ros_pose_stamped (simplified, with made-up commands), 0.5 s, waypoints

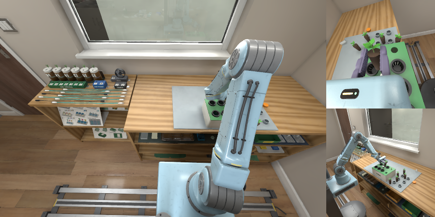R 502 -262 202, 1 -96 -27, -100 -1 0, 28. Base. Camera 16 187 698, 63 2 -78, 3 -100 0
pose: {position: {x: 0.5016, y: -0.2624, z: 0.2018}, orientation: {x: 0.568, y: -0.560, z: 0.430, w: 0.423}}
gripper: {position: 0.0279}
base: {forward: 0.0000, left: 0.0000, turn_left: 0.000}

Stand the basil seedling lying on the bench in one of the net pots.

pose: {position: {x: 0.5316, y: -0.1507, z: 0.2169}, orientation: {x: 0.491, y: -0.480, z: 0.517, w: 0.512}}
gripper: {position: 0.0241}
base: {forward: 0.0000, left: -0.0001, turn_left: 0.000}
